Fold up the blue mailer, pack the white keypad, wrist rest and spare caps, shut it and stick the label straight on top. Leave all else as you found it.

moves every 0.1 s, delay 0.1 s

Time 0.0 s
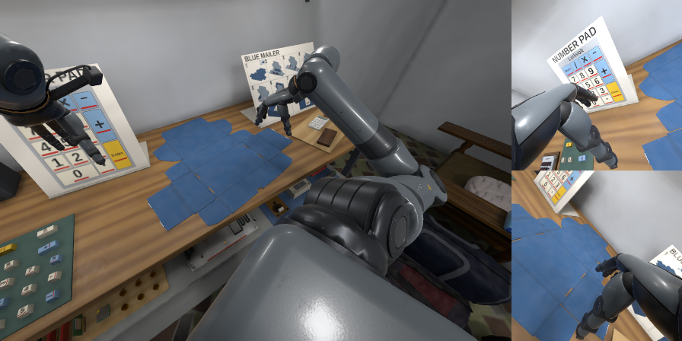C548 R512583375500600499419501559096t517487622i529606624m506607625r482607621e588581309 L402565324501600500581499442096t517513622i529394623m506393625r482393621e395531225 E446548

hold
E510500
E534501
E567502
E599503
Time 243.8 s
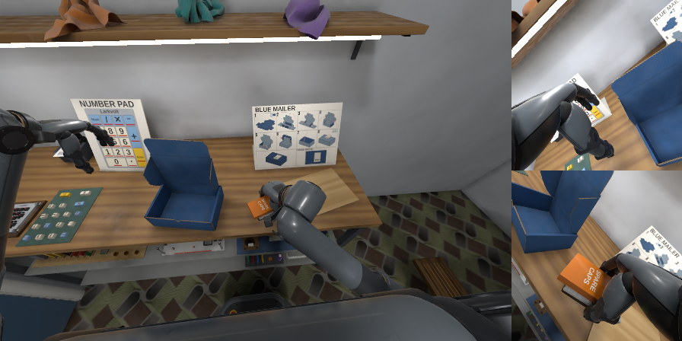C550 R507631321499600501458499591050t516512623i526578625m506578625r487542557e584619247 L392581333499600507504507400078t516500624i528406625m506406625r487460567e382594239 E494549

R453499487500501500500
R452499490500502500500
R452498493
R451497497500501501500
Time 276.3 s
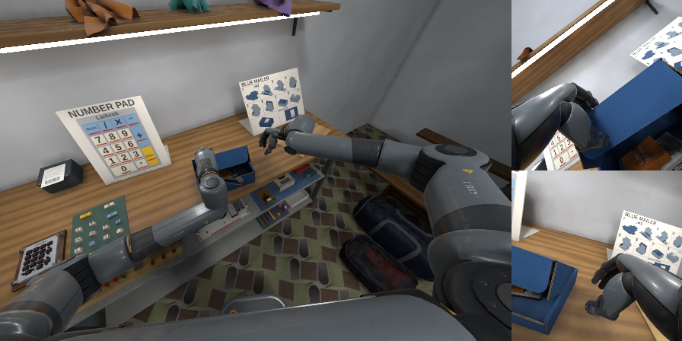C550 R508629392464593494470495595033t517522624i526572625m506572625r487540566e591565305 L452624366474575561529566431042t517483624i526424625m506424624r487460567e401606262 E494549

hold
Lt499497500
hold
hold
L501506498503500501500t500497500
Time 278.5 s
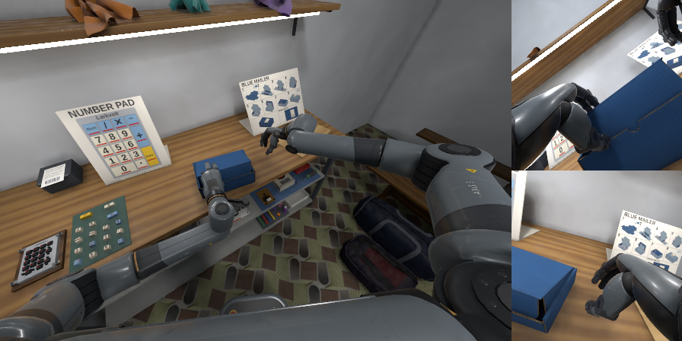C550 R508629391465593494469495595033t517522624i526572625m506572625r487540566e592565305 L456637357474574562529567432056t518489623i527416625m506416624r487460567e404610257 E494549

L501498498480500492500t499500500i500501500m500501500
L501499498481500492500e501498505
L501501498482500493500i500502500m500502500
L500502499482500493500t500499500
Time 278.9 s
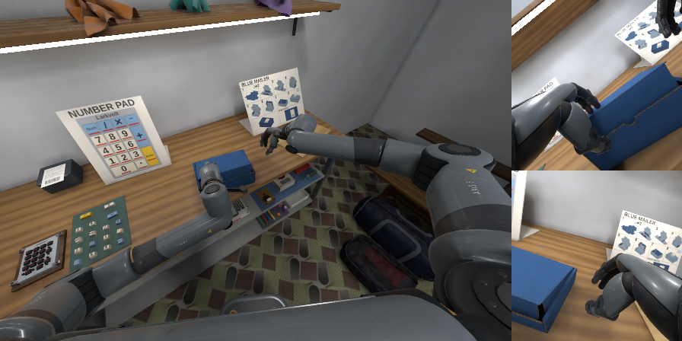C550 R508629391465593494469495595033t517522624i526572625m506572625r487540566e592565305 L456637356484591538535541416058t517490623i527415625m506415624r487460567e404610258 E494549

L500503499483500493500i500502500
R500500500 L501505498487500495500m500503500
L501507498492500497500
L500509498495500498500
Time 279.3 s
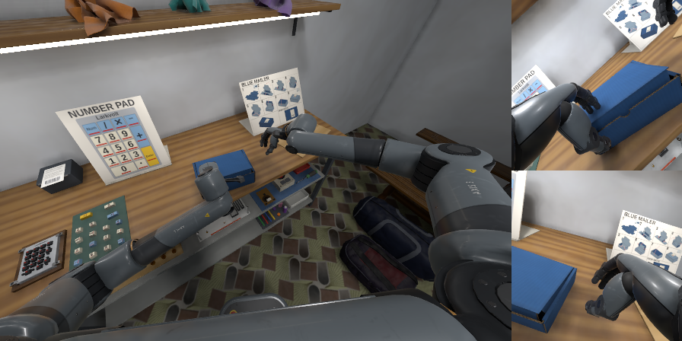C550 R508629391465593494469495595033t517522624i526572625m506572625r487540566e592565305 L457639354493598517538519409057t517490623i527417625m506416625r487460567e406610260 E494549

L500510499496500498500m500503500
L500510499
L500510499
L500510499e499500500
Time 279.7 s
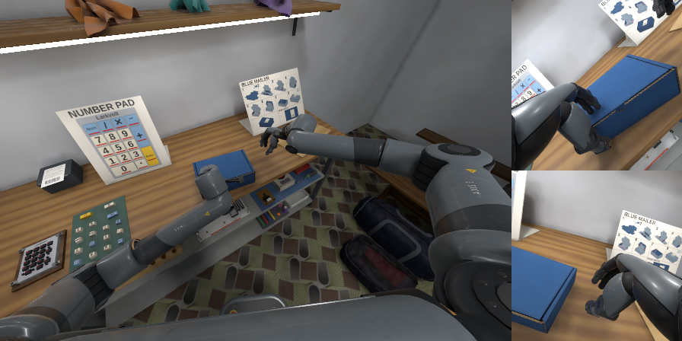C550 R508629391465593494469495595033t517522624i526572625m506572625r487540566e592565305 L457643354495599513538514408056t517490623i527417625m506417625r487460567e407610260 E494549

L500508500
hold
Li500499500
L500506500
Lm500501501
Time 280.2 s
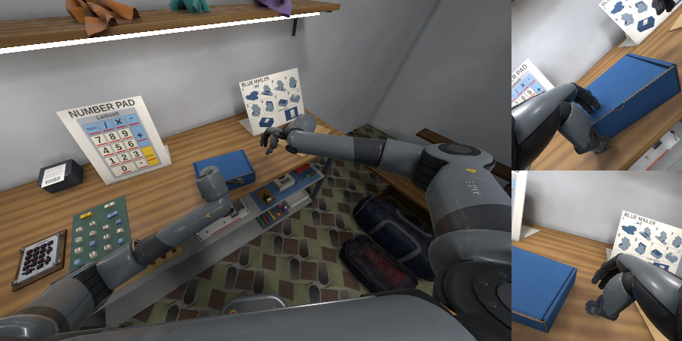C550 R508629392465593494469495595033t517522624i526572625m506572625r487540566e591565306 L457644354494599514538516409056t517490623i527417625m506417624r487460567e406610260 E494549

R502498501500500499500t500497500i500502500m500503500 L500504500t500497500i500503500m500503501
R510485501502498495500t500491500i501508500m500509500 L500496500t500491500i499508500m500508501
R519469501504497490500t500486500i501513500m500514500 L500486500t500497500i500501500m500501500
R527457495504496488500t500483500i502516500m500516500 L500473500500499500500t501488499i500506500m500506499r500500498
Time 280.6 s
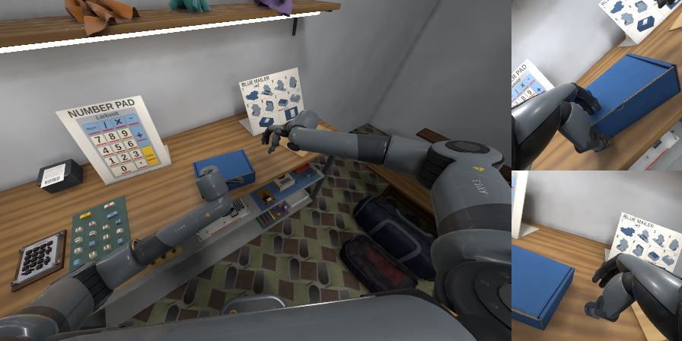C550 R512625392470595495467494594044t517517624i526577625m506578625r487540566e593563305 L457643353494599513538514409046t517485623i526422625m506422625r487460567e406610260 E494549

R532452487504495488500t500487500i501512500m500512500e523464484 L497464499502499500500t502477495i499511498m500511497r500500497
R534454478504495490500i501507500e526465477 L487456501505499502500t500501500i500502500m500502500r500500501e490490506
R533458472504496492500e528469470 L475451503507497504500t499503501i500502500m500502501r500500502e484486503
R531463468503496494500 L466453503508497504500t500498500i500503500m500502500r500500501e481485498
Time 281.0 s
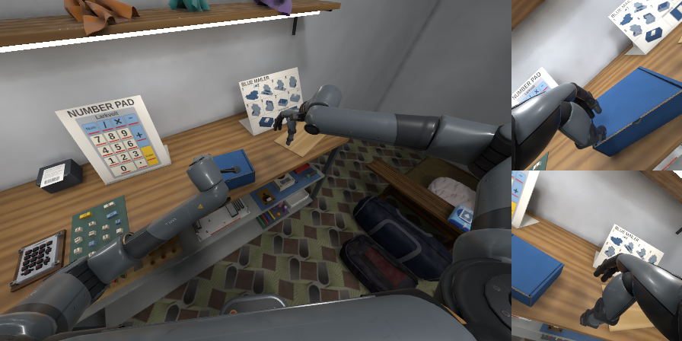C550 R526605386485599501461493592074t517502624i528592625m506592625r487540566e602549298 L453626354492598518539520410031t518474622i526427624m506427624r487460566e404608262 E494549

R530466465502497494500 L460456501508497503500t500501501i500501501m500501501r500500501e477486492
R529467463502497495500 L456460496507498503500t500496500i500502500m500502500r500500499e475485485
R529468462501497495500 L454464491507498504500t499505501i500499500m500499501r500500501e473485478
R525472466501497496500 L452468487507498504500r500501500e473484472
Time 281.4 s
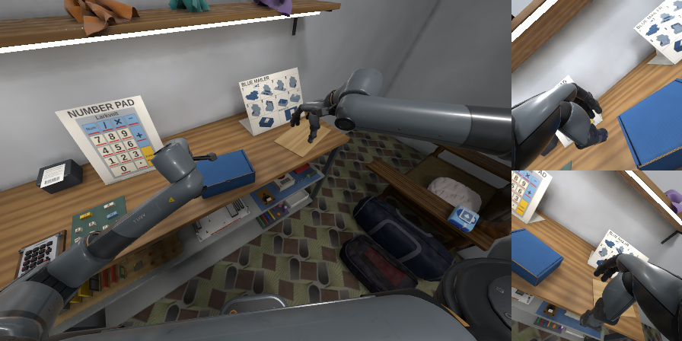C550 R540590371493600505456492590075t516501624i528592625m506592625r487540566e614537281 L435608354487595529541532415029t517474623i526429625m506429624r487460566e394601258 E494549

R520479472501498497500 L450471486506498504500r500500501e474484466
R511488484500499498500 L448475485506498503500e476483460
L447479483506498503500e480483455
L446481482505498503500r500500499e485484453
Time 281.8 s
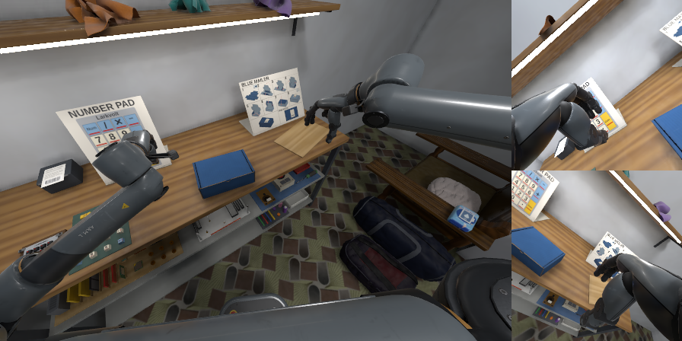C550 R547582361497600507454492588075t516501624i528592625m506592625r487540566e618530267 L413595348481591538542542419033t517478624i526429624m506428625r487460567e383594244 E494549

L447483482505498503500
L454486482504498503500
L462488483503498503500
L478493490502499502500
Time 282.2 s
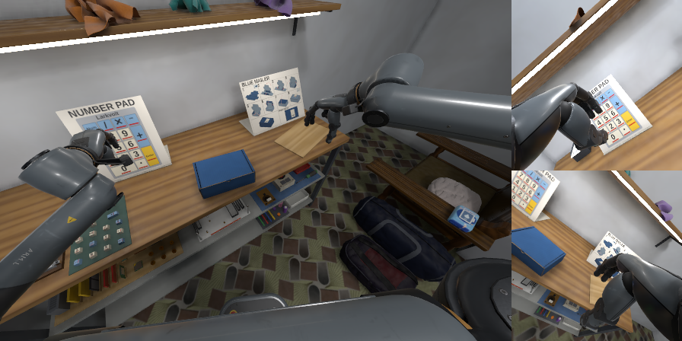C550 R547583361497600506454493588075t516501624i528592625m506592625r487540566e618530267 L392588340477587543542549423033t517478624i526429624m506428625r487460566e379589224 E494549

hold
hold
hold
L500500500
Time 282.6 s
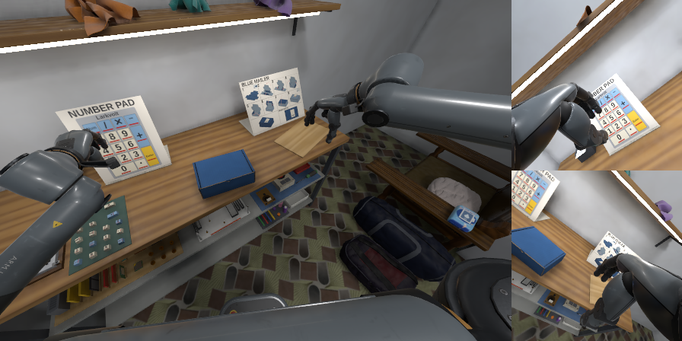C550 R547583361497600506454493588075t516501624i528592625m506592625r487540566e618530267 L388587339476587544541550424033t517478624i526429624m506428625r487460566e379589219 E494549

hold
R500499498
hold
hold
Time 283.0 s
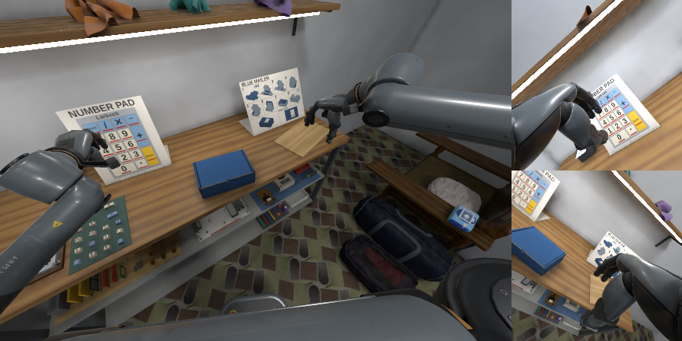C550 R547583361497600506454493588075t516501624i528592625m506592625r487540566e618530267 L388587339476587544542550424033t517478624i526429624m506428625r487460566e379589219 E494549

hold
E509496
E532485
E564470
E589458
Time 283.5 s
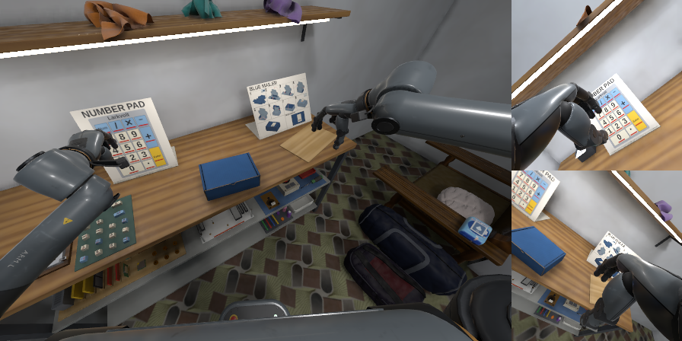C548 R556583357497600506460493592075t516501624i528592625m506592625r487540566e620531258 L396588346479587545536550421033t517478624i526429624m506428625r487460566e379589227 E498547

E598454
E585461
E555475
hold
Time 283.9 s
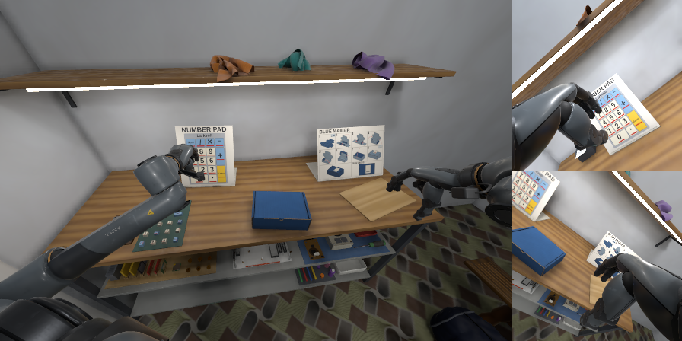C537 R600587323500600507498493600075t516501624i528592625m506592625r487540566e621534207 L447591375498587550503550414033t517478624i526429624m506428625r487460566e386593271 E521537

hold
hold
hold
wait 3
L498500503
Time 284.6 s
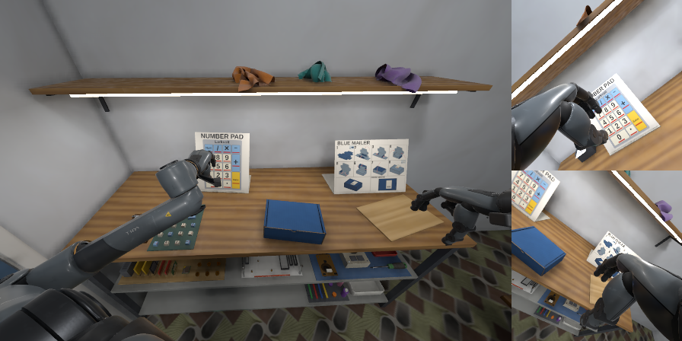C536 R605587317500600507504493600075t516501624i528592625m506592625r487540566e620535200 L456592377501587550498550413033t517478624i526429624m506428625r487460566e389594278 E524536

L493500510500501501500
L485500521499502503500e502501504
R500499500 L477500531499502504500e504504506
L469499538500503504500e506506507
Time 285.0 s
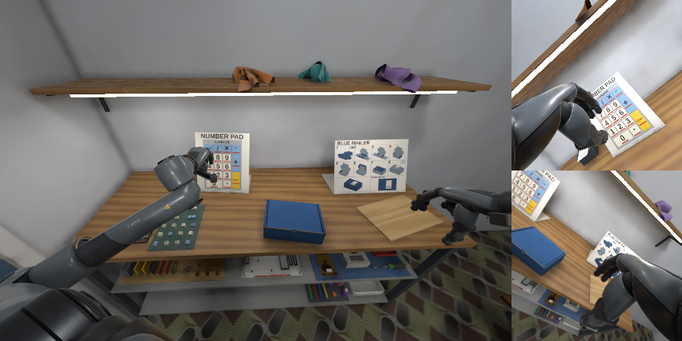C536 R605587317500600507504493600075t516501624i528592625m506592625r487540566e620535200 L452592384499587549495549413033t517478624i526429624m506428625r487460566e389594279 E524536

R500500500 L460497544501503503500e508507508
L451495547503503502500e509508509
L443494547505503501500e510508511
L437495545506503500500e511508512
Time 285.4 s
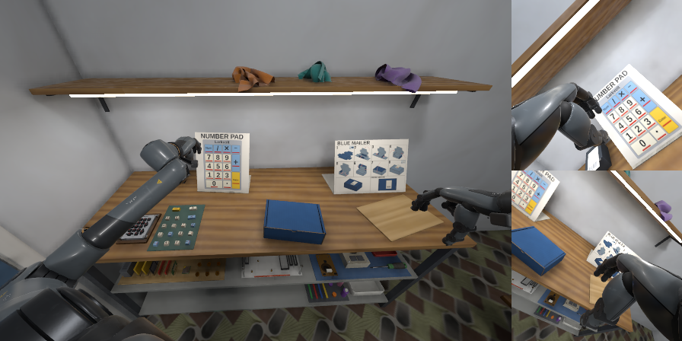C536 R605587317500600507504493600075t516501624i528592625m506592625r487540566e620535200 L433591403498586551489551415033t517478624i526429624m506428625r487460566e393596283 E524536

L433496541508501499500e513507513
L431499535510499497500e513508512
L432503528511497496500e513508511
L436507522512495497500e513507511
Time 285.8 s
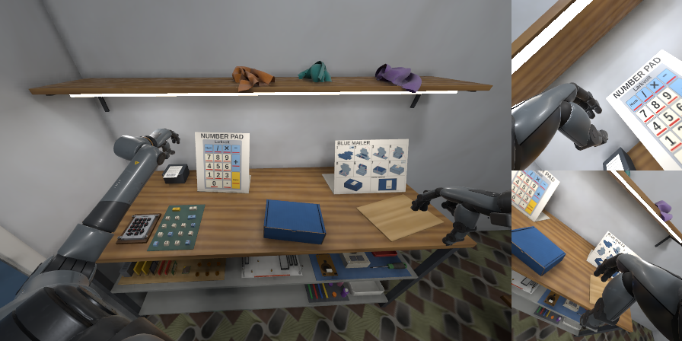C536 R605587317500600507504493600075t516501624i528592625m506592625r487540566e620535199 L404589420502579561490561421033t517478624i526429624m506428625r487460566e397598288 E524536

L443510516511494497500e512505510
L452513511509494497500e510505509
L463512507507494498500e508504507
L474510503505495499500e507503505
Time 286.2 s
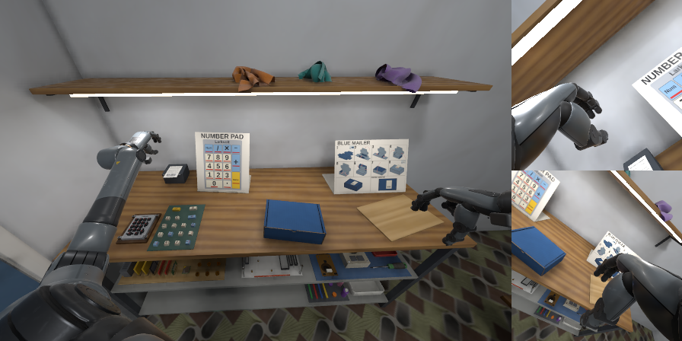C536 R605587317500600507504493600075t516501624i528592625m506592625r487540566e620535199 L381593427500569572499572431033t517478624i526429624m506428625r487460566e402600293 E524536

L486506501e505502503
L495502500501498500500e502501501
Le501501500
hold
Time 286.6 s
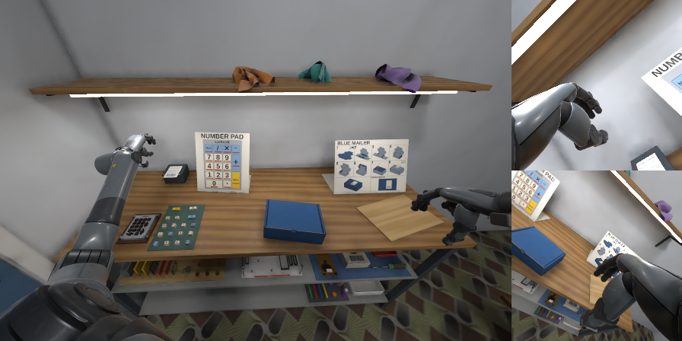C536 R605587317500600507504493600075t516501624i528592625m506592625r487540566e620535200 L376596428498567574502574433033t517478624i526429624m506428625r487460566e403601294 E524536

hold
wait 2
L500499499
L500498498
hold
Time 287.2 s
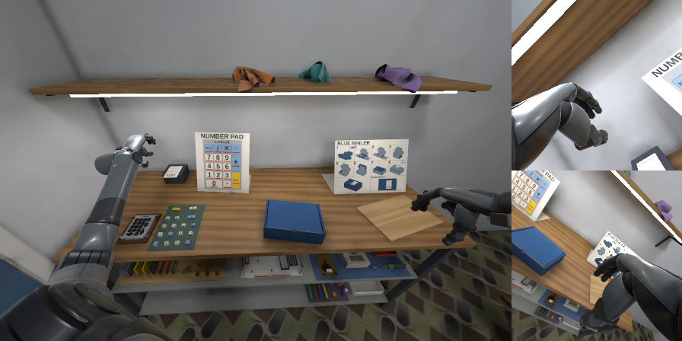C536 R605587317500600507504493600075t516501624i528592625m506592625r487540566e620535200 L376595428497567574502574433033t517478624i526429624m506428625r487460566e404601294 E524536

hold
hold
R500501500 L500502500
R500505500e500505500 L500505500e500505500
R500511500e500512500 L500511500e500512500
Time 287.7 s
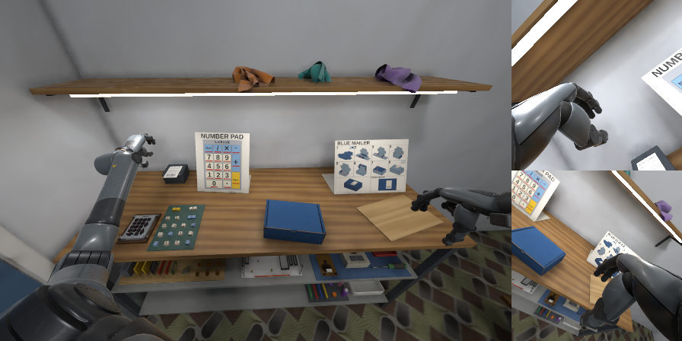C536 R605588317500600507504493600075t516501624i528592625m506592625r487540566e620535200 L376595427497567574502574433033t517478624i526429624m506428625r487460566e404601294 E524536

R500516500e500518500 L500516500e500517500
R500521500e500520500 L500520500e500519500
R500526500e500521500 L500525500e500521499
R500525500e500521500 L500526500e500522499
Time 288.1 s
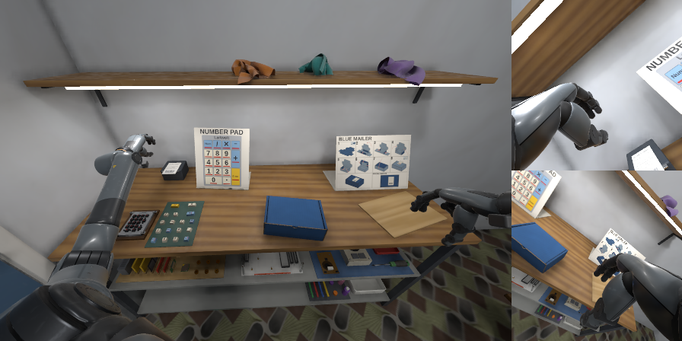C536 R605589317500600507504493600075t516501624i528592625m506592625r487540566e620534200 L376596427497567574502574433033t517478624i526429624m506428625r487460566e404600294 E524536

R500521500e500521500 L500522500e500521500
R500519500e500521500 L500519500e500520500
R500520500e500520500 L500520499e500520500
R500519500e500519500 L500519499e500520500
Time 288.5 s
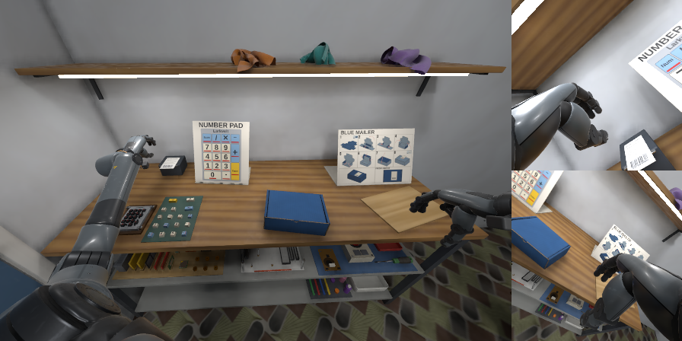C536 R605589317500600507504493600075t516501624i528592625m506592625r487540566e620534200 L376597427497567574502574433033t517478624i526429624m506428625r487460566e404600293 E524536

R500520500e500520500 L500519500e500520500
R500519499e500520500 L500518500e500520501
R500519500e500520500 L500519500e500520500
R500519500e500520500 L501519500e500520500
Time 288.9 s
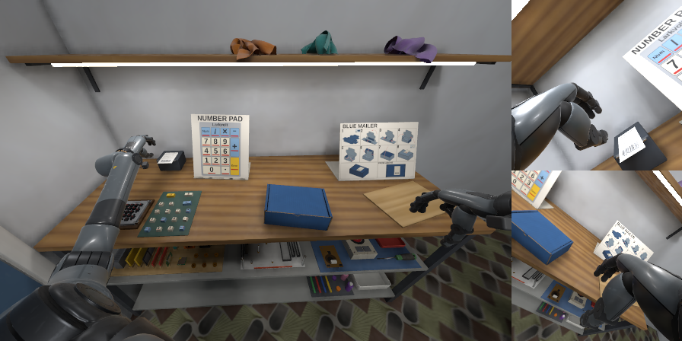C536 R605589317500600507504493600075t516501624i528592625m506592625r487540566e620534200 L376597427497567574502574433033t517478624i526429624m506428625r487460566e404600293 E524536

R500520500e500520500 L500520500e500520500
R500520500e500520500 L500520500e500520500
R500519500e500520500 L500520500e500520500
R500520499e500520500 L500520500e500520500
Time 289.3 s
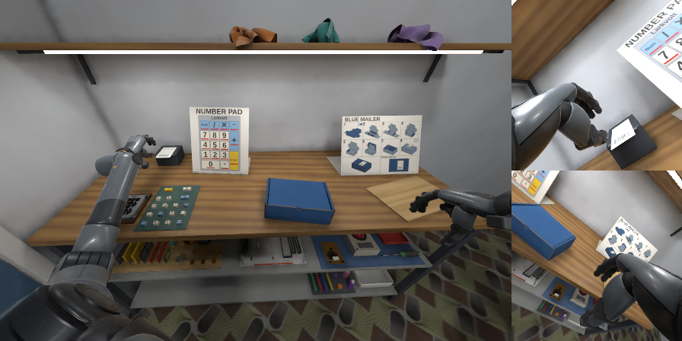C536 R605589317500600507504493600075t516501624i528592625m506592625r487540566e620534200 L376597427497567574502574433033t517478624i526429624m506428625r487460566e404600293 E524536

R500520499e500520500 L500519500e500520500
R500517500e500520500 L500516500e500520501
R500511500e500516500 L500511500e499516501
Le499508500
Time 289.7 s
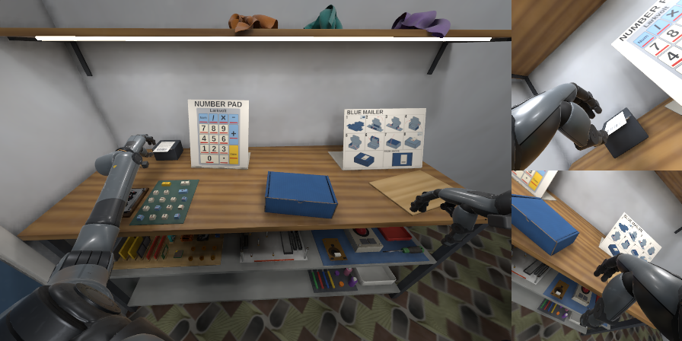C536 R605588317500600507504493600075t516501624i528592625m506592625r487540566e620534200 L376596427497567574502574433033t517478624i526429624m506428625r487460566e404600294 E524536

L500501499
hold
hold
hold
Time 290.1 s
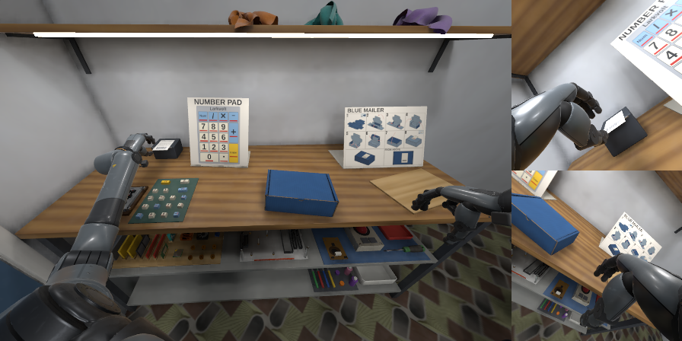C536 R605587317500600507504493600075t516501624i528592625m506592625r487540566e620535200 L376595427497567574502575433033t517478624i526429624m506428625r487460566e403601294 E524536

L500507504t500499500i500501500m500501500
R500501500 L500513508t500496499m500502499
L500517511t500499500m500501500
L499519513500499500500
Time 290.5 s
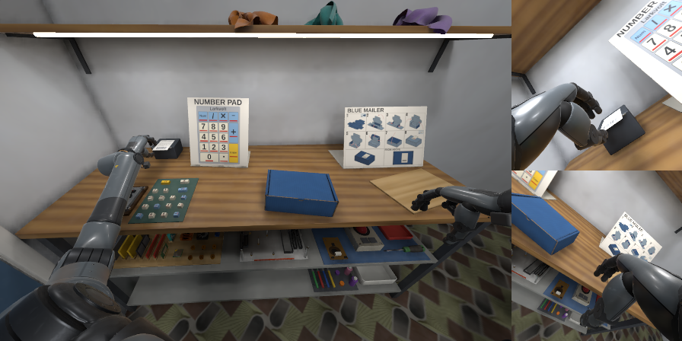C536 R605587317500600507504493600075t516501624i528592625m506592625r487540566e620535200 L376598430497567574502574433030t517476623i526429624m506429624r487460566e404600295 E524536

L499516516
L500514519
L500509520
L499505519
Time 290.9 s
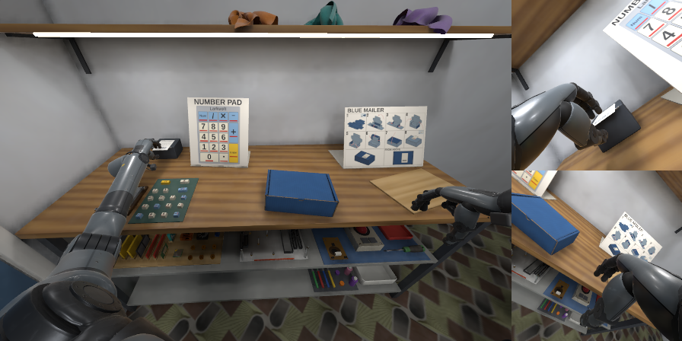C536 R605587317500600507504493600075t516501624i528592625m506592625r487540566e620535200 L375606437497567574503574433031t516477623i526430624m506429625r487460566e405596301 E524536

L498502516
L499501513
L500499508
hold
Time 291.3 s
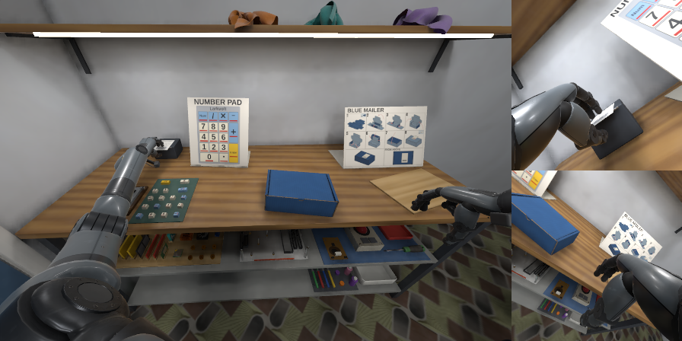C536 R605587317500600507504493600075t516501624i528592625m506592625r487540566e620535200 L375606444497567575503575433031t516477623i526430624m506429625r487460566e408588309 E524536

hold
hold
Lt500495500i500504500m500506500
hold
Li500504500m500506500
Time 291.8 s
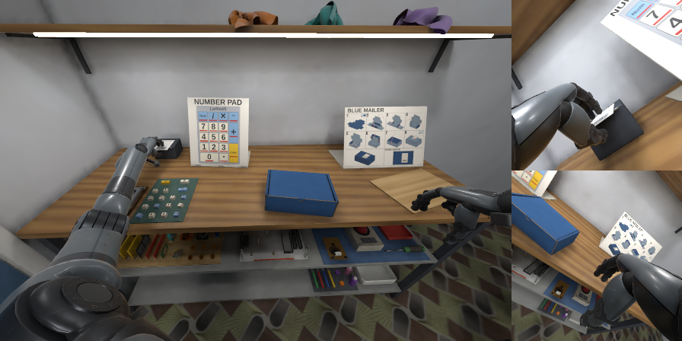C536 R605587317500600507504493600075t516501624i528592625m506592625r487540566e620535200 L375606444497567574503574433026t517475624i525432624m506432625r487460566e409587310 E524536

Lt500496500i500504500m500506500
Lt500496500i500504500m500506500
Lt500496500i500504500m500506499
Lt500496500i500504500m500506499
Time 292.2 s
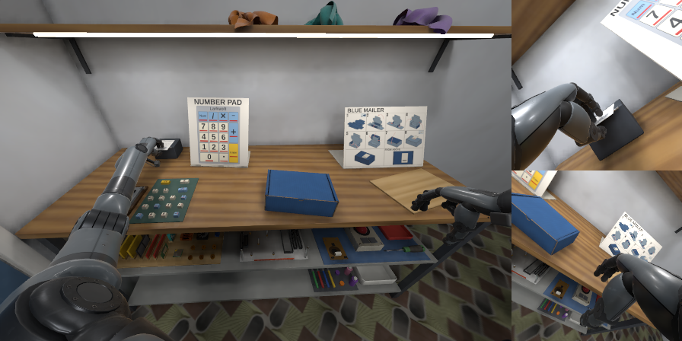C536 R605587317500600507504493600075t516501624i528592625m506592625r487540566e620535200 L375606444497567574503574433015t517470624i525437624m506440625r487460566e408587310 E524536

Lt500496500i500504500m500505500
Lt500496500i500504500m500499500
Lt500496500i500505500m500499500
Lt500495500i500505500
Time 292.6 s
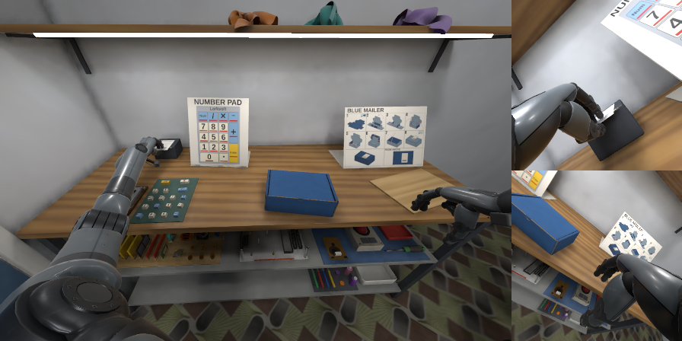C536 R605587317500600507504493600075t516501624i528592625m506592625r487540566e620535200 L375606444497567574503574433007t517465624i525441625m506443625r487460566e408587310 E524536

Lt500495500i500505500
Lt500494500i500501500
Lt501494498i500503499m500503499
Lt502484494i499508497m500507497r500500498
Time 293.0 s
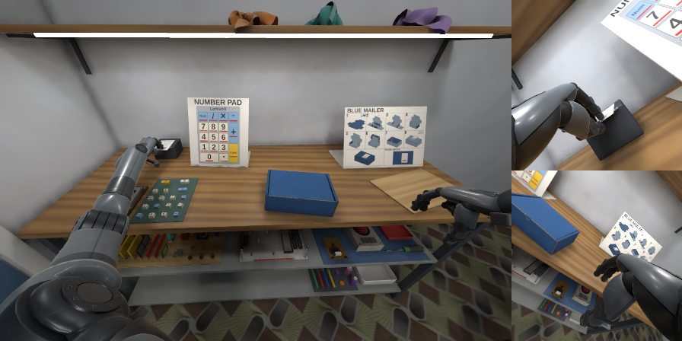C536 R605587317500600507504493600075t516501624i528592625m506592625r487540566e620535200 L375606444497567574503574433004t517464625i524444625m506442625r487460566e408587310 E524536

Lt503476489i499513494m500511494r500500497
L500498500t502481492i499511496m500509496r500500497
L500493498r500500497
L500487499i499512495m500510495r500500497
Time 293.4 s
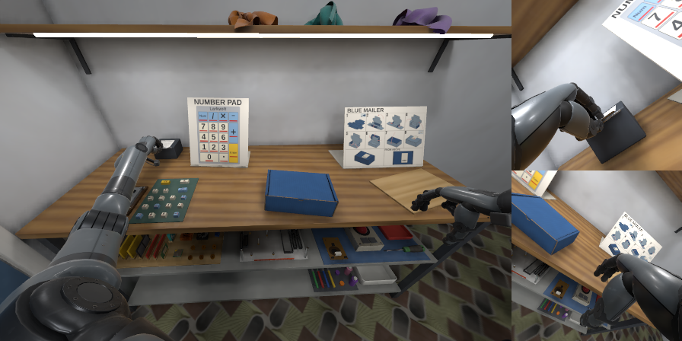C536 R605587317500600507504493600075t516501624i528592625m506592625r487540566e620535200 L375604444497566575503575434000t516458622i524444625m506443624r487460563e408587310 E524536

L500481501t503485494i499513494r500500497
L500478505t503485494r500500497
L499480509t503484493m500508496r500499498
L499480510
